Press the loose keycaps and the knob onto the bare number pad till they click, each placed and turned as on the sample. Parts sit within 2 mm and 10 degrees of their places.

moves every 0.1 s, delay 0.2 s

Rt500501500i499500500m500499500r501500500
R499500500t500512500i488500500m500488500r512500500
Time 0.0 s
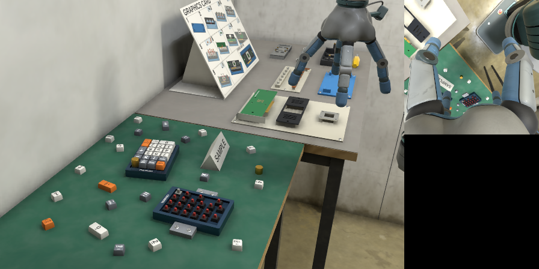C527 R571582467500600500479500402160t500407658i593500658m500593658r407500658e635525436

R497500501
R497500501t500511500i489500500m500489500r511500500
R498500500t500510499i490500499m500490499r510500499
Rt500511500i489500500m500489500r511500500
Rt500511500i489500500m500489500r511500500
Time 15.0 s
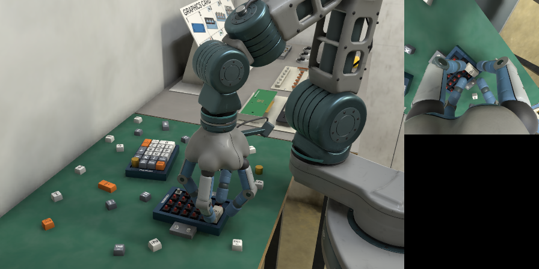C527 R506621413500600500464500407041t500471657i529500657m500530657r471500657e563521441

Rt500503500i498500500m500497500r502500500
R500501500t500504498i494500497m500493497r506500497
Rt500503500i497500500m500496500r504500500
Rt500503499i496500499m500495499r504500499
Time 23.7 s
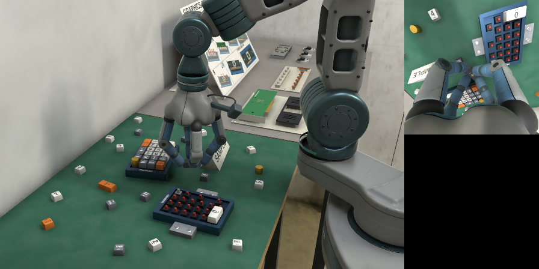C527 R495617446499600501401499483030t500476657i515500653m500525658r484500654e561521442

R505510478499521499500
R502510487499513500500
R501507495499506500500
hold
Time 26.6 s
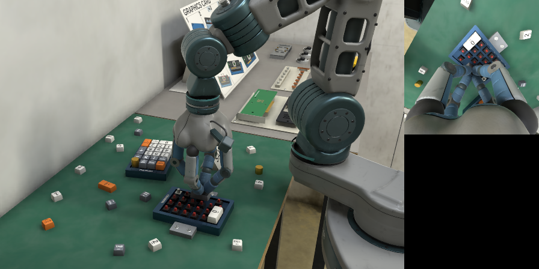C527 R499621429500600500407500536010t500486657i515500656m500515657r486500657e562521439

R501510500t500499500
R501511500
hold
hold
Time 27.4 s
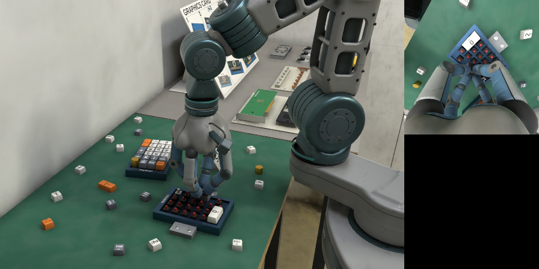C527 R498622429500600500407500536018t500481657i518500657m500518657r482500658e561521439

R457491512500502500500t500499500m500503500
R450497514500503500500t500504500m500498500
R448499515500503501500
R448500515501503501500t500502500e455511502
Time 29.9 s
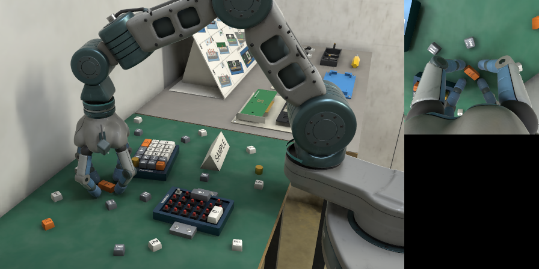C527 R450630443500600500414500551045t500468657i532500657m500532657r469500657e515533438

Rt500501499i499500499m500496498r501500499
Rt500504496i497500497m500491495r503500497
Rt500507495i494500495m500486492r506500495
Rt500508496i494500496m500487494
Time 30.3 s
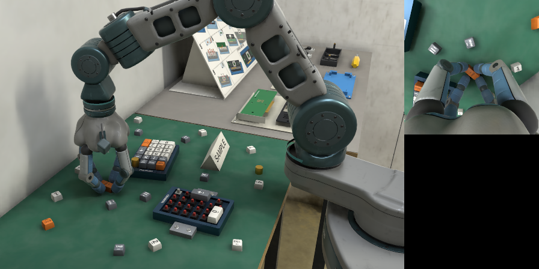C527 R450629443500600500414500551031t500476659i519500657m500526660r481500658e515533438

Rt500510496i493500497m500487494r507500497
Ri496500499r504500499
hold
hold
hold
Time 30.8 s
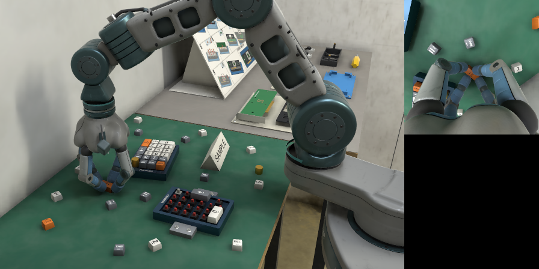C527 R450630443500600500414500551030t500476657i516500654m500525657r485500654e515533438

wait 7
R501492499
R504483499500499500500
R513474496500498500500
R523472493500498500500
R536479489500497500500
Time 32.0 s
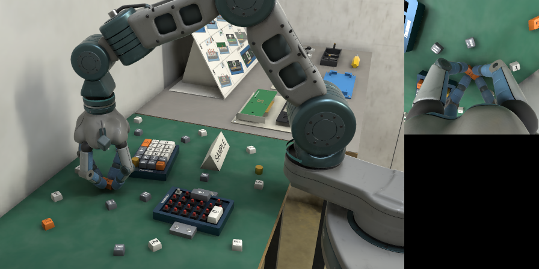C527 R451626442500600500414500551030t500476657i516500654m500525657r485500654e517532437

R547488486500496499500
R552495485499496499500
R553499484499497499500
R553500484500497499500e547493505
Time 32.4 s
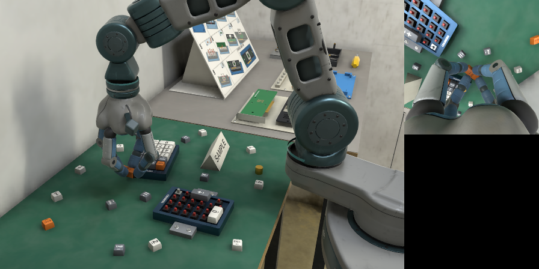C527 R463618439499600500412499547030t500476657i516500654m500525657r485500654e533525436

R552500484500496499500
R550500485499496499500
R546501486499496499500
R539503488500497499500
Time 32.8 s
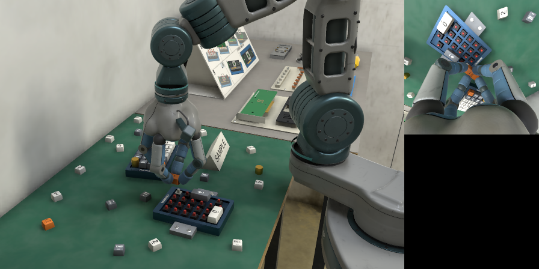C527 R488617431499600500409499542030t500476657i516500654m500525657r485500654e554521438

R531505491500497499500e521502511
R520507493e510500511
R512508496499499499500t500508497i497500498r503500498e503500506
R506505498
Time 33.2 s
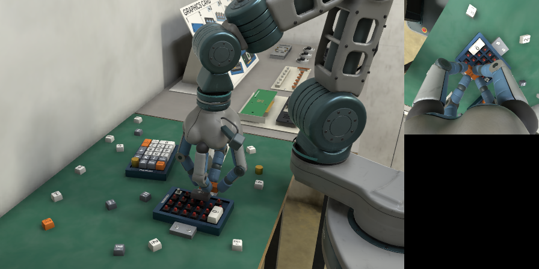C527 R505618426499600500407498537030t500476657i516500654m500525657r485500654e569522442

hold
hold
R500500500
R500501500t500507498i498500499m500490496
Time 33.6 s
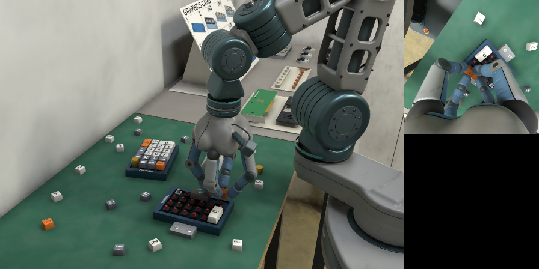C527 R508620425499600500407499536030t500476657i516500654m500525657r485500654e570522444

R500502500t500502500i499500500m500497499r501500500
R500504499t500499500i501500500m500501500r499500500
Rt500497499i503500500m500503500r497500500
R500501500t500495499i505500500m500505500r495500500
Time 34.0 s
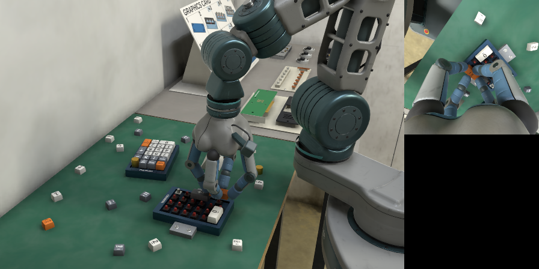C527 R508621425499600500407500537031t500475658i516500654m500526658r485500654e570522444

hold
Rt500498500
Rm500503500r498500500
hold
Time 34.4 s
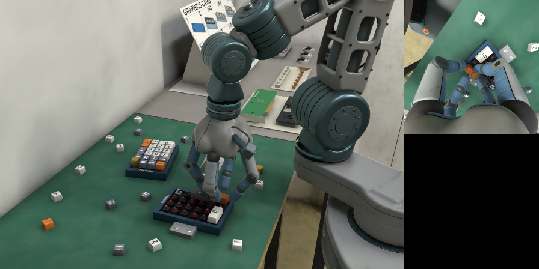C527 R508622425499600500407500536040t500470657i521500654m500530657r480500654e569522443

R500499500
R500498500e497498504
R499496500i504500501m500498500r496500501e498498505
R499496500t500505500i501500503m500494500r499500503
R499499500t500511500i494500503m500488500r505500503
R500502500t500511500i493500502m500488500r507500502
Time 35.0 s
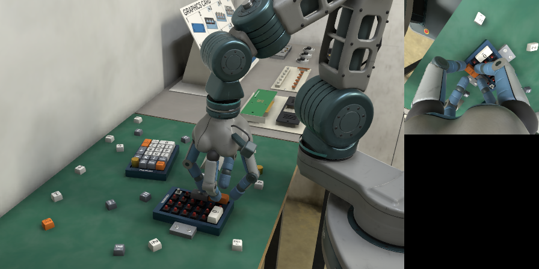C527 R508621425500600500407500536042t500471657i522500654m500532657r479500654e569521445

Ri497500501m500489500r503500501
R500501500t500505500i497500500m500495500r503500500
Rt500501500i497500499m500498499r502500499
Rt500504498i492500497m500494497r508500497
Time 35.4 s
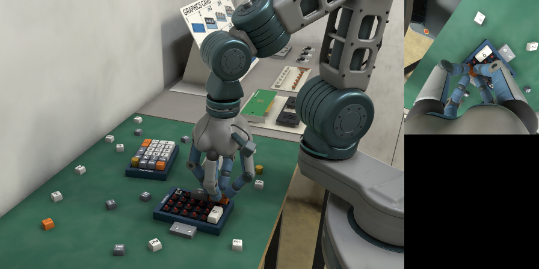C527 R508621425499600500407500536021t500481657i518500657m500521658r482500657e569521445

Rt500501500i498500499m500497499r502500499
Rt500504498i495500497m500493497r506500497
R500502500t500505498i493500496m500491496r507500496
R500505500t500498501i503500502m500503502r497500502e494499503
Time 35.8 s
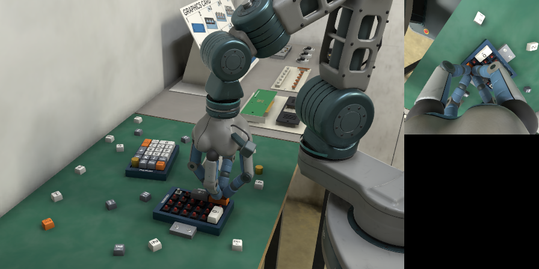C527 R508621425499600500407500536010t500485656i513500656m500514656r487500656e569521445

R500508500t500499500i500500501m500500501r500500501
R501509500t500499501r499500501
R500510500t500502499i494500497m500496498r505500497
R501509500500499499500t500504498i491500495m500493496r509500495
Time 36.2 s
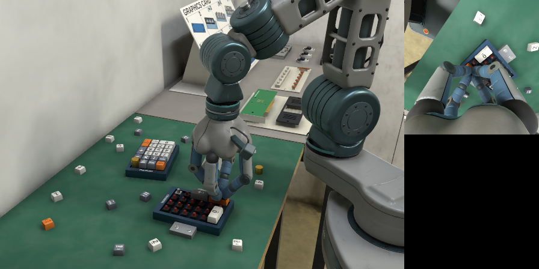C527 R508622425499600500407499536006t500487655i513500656m500512655r487500656e567521445

hold
Rt500503499
R499506500m500494498r506500497
R497500498500502500500t500499501i498500498m500499499r501500498
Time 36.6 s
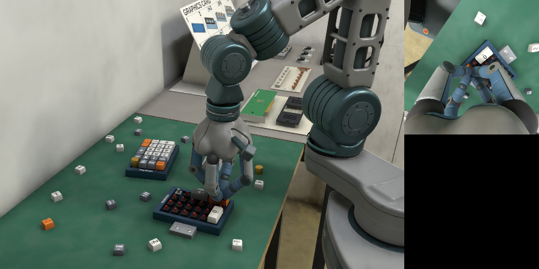C527 R508623425500600500407500536003t500488654i511500655m500511654r489500655e567521445

R493493494500503500500t500492503i508500501m500508502r492500501
R483487485500507500500t500487503i514500502m500514503r486500502
R475485477500512500500t500488502m500513503
R467491469500516500500t500493501i509500502m500509502r491500502
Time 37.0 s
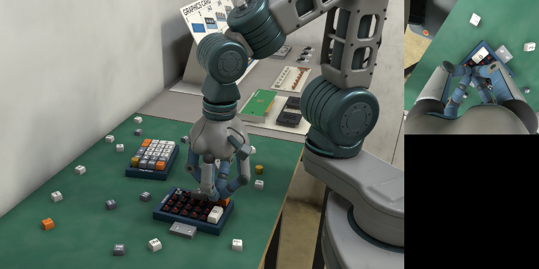C527 R507621424500600500408500538007t500487655i512500655m500512654r487500655e566521445

R462497465500518500500
R462501465500520500500
R466503467500520500500
R473507473500518501500
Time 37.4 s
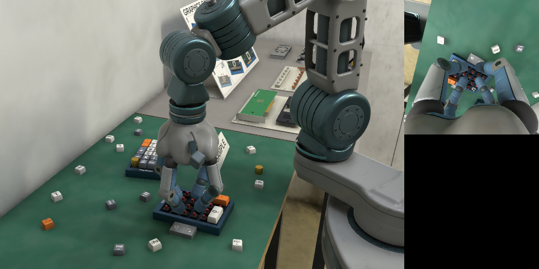C527 R491617410501600500420501561031t500475657i525500657m500525657r475500657e553521438

R479512480500516501500
R487513488500512501500
R494512495500507501500
R498506498500503501500
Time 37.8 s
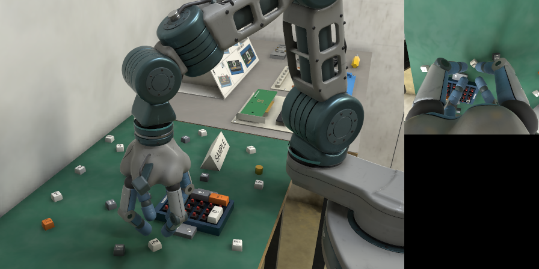C527 R481621399501600500439500579031t500475657i525500657m500525657r475500657e539523428

R500502500
hold
hold
R500510500500497500500i499500500m500499500r501500500
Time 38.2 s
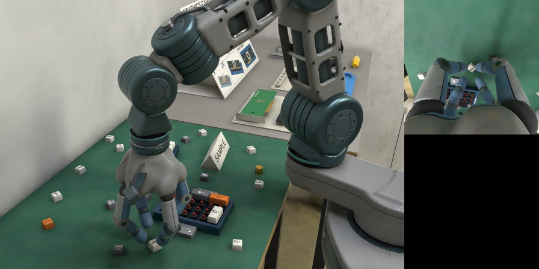C527 R480624398500600500443500582031t500475657i525500657m500525657r475500657e536524426

R500519500500495500500t500503499i494500498m500495498r505500498
R500517500t500504500i495500500m500495500r504500500
R500508500t500504500r504500500
Rt500504501i497500501m500497501
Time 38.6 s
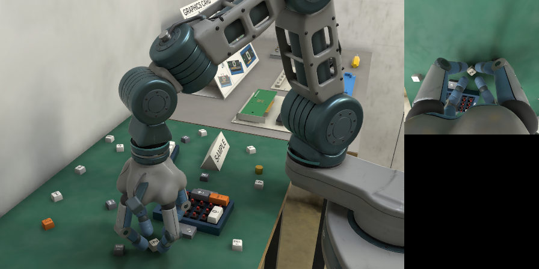C527 R480629398500600500439500579028t500476657i523500657m500523657r477500657e535525425

R500501500t500504500i496500500m500496500r503500500
Rt500505500i496500500m500495500r504500500
hold
Rt500501500i499500500m500499500r501500500
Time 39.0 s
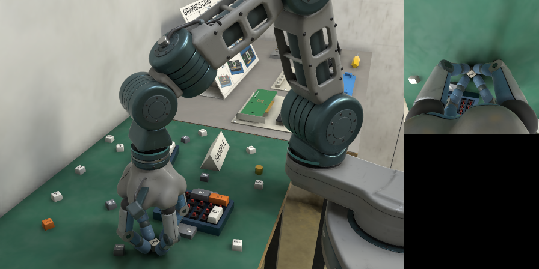C527 R479630398500600500439500579019t500481657i518500657m500519657r480500657e534525425

Rt500503499i495500498m500496498r503500499
Rt500505497i491500495m500491495r507500496
Rt500507496i488500494m500488494r511500495
R500499500500499500500i490500495r510500495
R500495500500497500500m500490495r509500496
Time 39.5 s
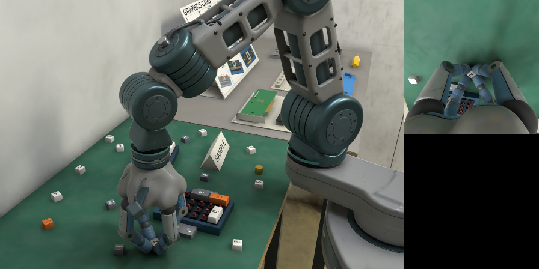C527 R479630398500600500439500579013t500484657i515500657m500516657r483500657e534525425

R501490501500493500500
R504485503500483500500
R506481505499472500500
R511479509500463500500
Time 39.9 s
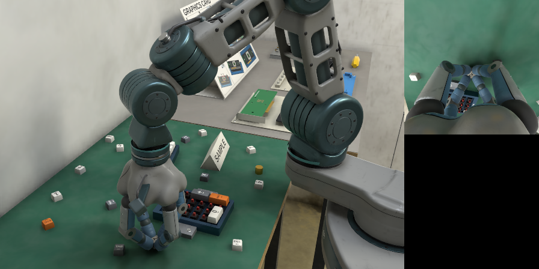C527 R480628398500600500435500576011t500485656i515500656m500515656r484500656e535525426

R516481513500456500500
R520486516500453500500
R521492518500452500500
R523497519501452499500
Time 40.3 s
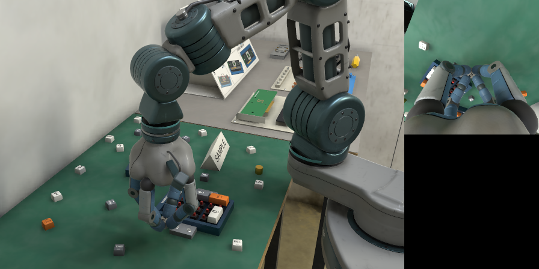C527 R484619402500600500406500533011t500485656i515500656m500515656r484500656e543523431

R523500519501452499500
R522502518500453500500
R520503516500453500500
R516504513501456500500
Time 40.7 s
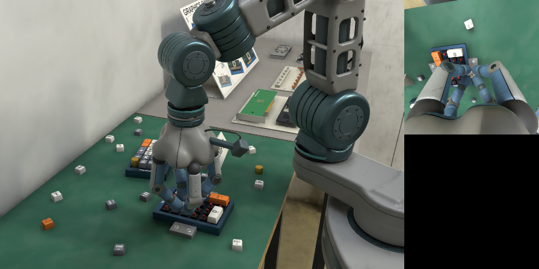C527 R493617409500600500404500471011t500485656i515500656m500515656r484500656e553521438

R512505510501462499500
R508506507500472499500
R505505504500482500500
R502503501500491500500
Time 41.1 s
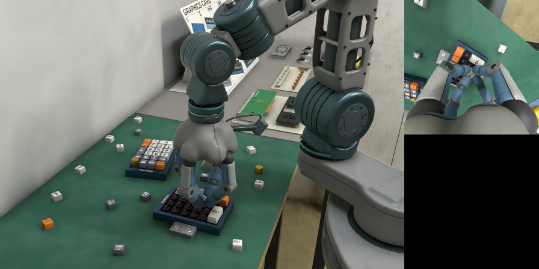C527 R501619416500600500448500414011t500485656i515500656m500515656r484500656e560521442

hold
hold
hold
R500501500t500504498i493500497m500493496r507500497
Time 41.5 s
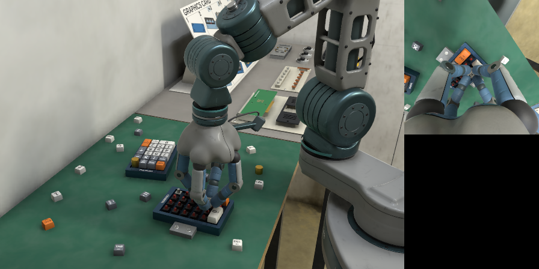C527 R502621417500600500464500407011t500485656i515500656m500515656r484500656e561521442

R501503501t500501499i498500499m500497499r502500499
Rt500499500i501500500m500501500r499500500
Rt500497500i503500500m500503500r497500500
R500499499t500496500i504500500m500504500r496500500
R500498499500500499500t500500499i500500499m500500499r500500499
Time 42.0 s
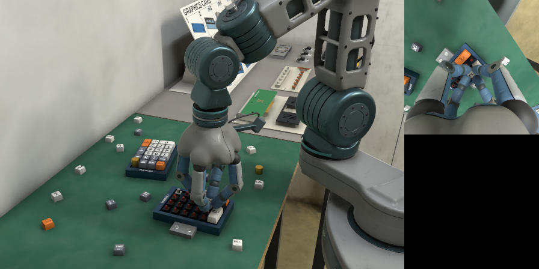C527 R503621417500600500464500407013t500484656i516500657m500516657r483500656e561521442

R504495498499500496500t500494500i507500500m500507500r493500500
R509493497497500492500t500494501i507500501m500507501r494500501
R511495497496500490500t500493501i508500501m500507501
R509499497496500490500t500496501m500504501r496500501
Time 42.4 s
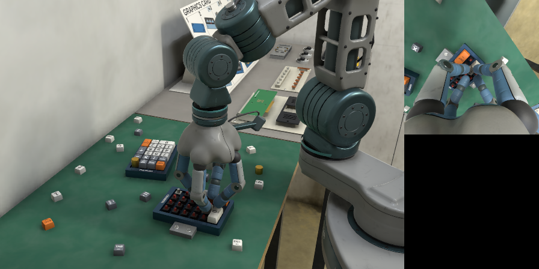C527 R504620417502600499464500407019t500481656i518500656m500519656r481500656e560521442

R505503498497500493500
R502504499
R500504500m500501500
R498505501
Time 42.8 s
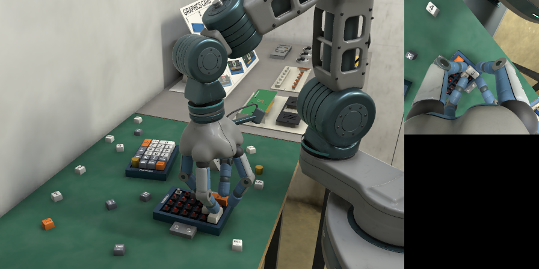C527 R508620415515599494464500407032t500474657i526500657m500525657r474500657e557521441

R497508501
R498511501
R500510501r495500503e494503501
Rr492500505e496503502
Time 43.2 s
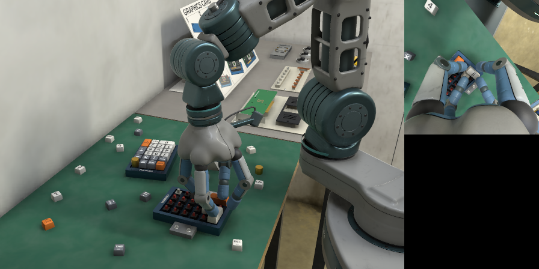C527 R507621416515599494463500407033t500474657i526500657m500526657r478500655e555521441

Rr489500506
Rr487500507
R503505499m500499500r489500506
R505498495500498499500t500503499i495500498m500494498r496500503
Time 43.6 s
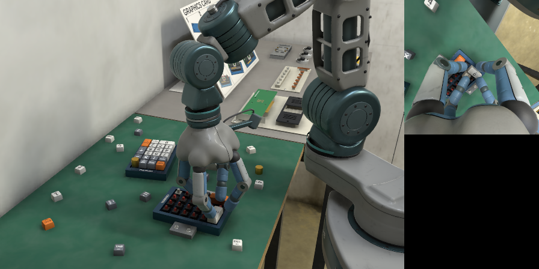C527 R506622416514599494463499407034t500474657i526500657m500527657r481500653e555522441

R507491490500496500500t500506497i490500496m500490496r501500500
R512489477500493503500t500508497i488500495m500488495r507500497
R517490467501489506500t500498501i503500501m500503501r497500501
R518499467502486508500i507500503m500507503r495500503
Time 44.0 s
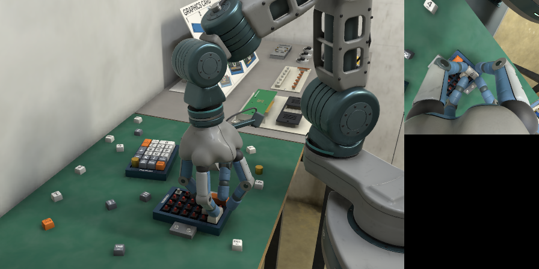C527 R508620414514599494466500406027t500476656i523500656m500522656r477500656e557522442

R515509472502486508500
R510514483502489506500
R505513491501492504500
R502507497500496502500
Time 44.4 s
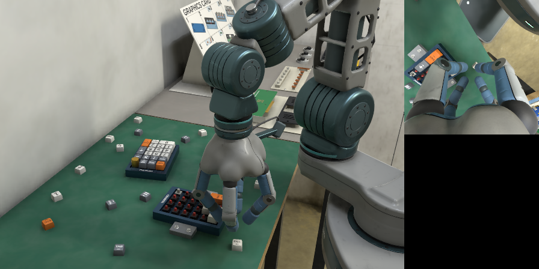C527 R514620401504600499484499401030t500475657i524500657m500524657r476500657e561521442

hold
R500500500
hold
R499502500r501500500
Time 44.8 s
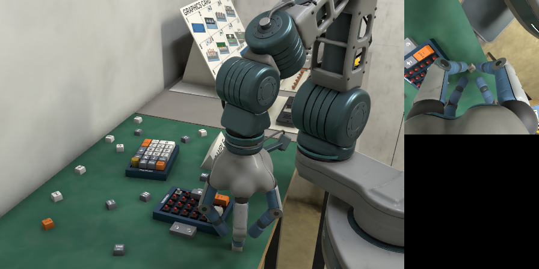C527 R516623399500600500491500400032t500474657i525500657m500525657r475500657e560521441

R500511500500501500500t500503499i496500498m500495498r505500498
R500519500500502500500t500504500i496500500m500496500r505500500
R500516500t500509500i491500500m500496500
R500508501500501501500t500503501i496500501m500497501r503500501
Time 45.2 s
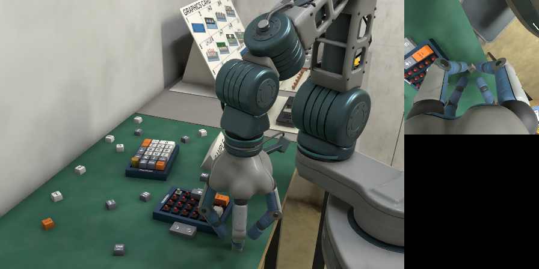C527 R516625399500600500491500400031t500475657i525500657m500525657r476500657e559521440

Rt500504501i497500501m500496501r504500501
Rt500503500i497500500m500496500r505500500
Rt500501500i499500500m500499500r501500500
Rt500504498i494500497m500494497r506500497
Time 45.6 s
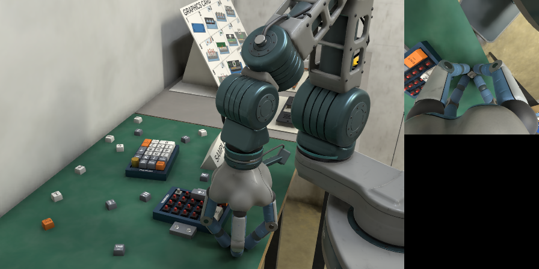C527 R515630399500600500489500401020t500481658i519500657m500520657r481500658e557521438

Rt500507497i490500495m500490495r510500495
Rt500508496i487500494m500488494r513500494
hold
hold
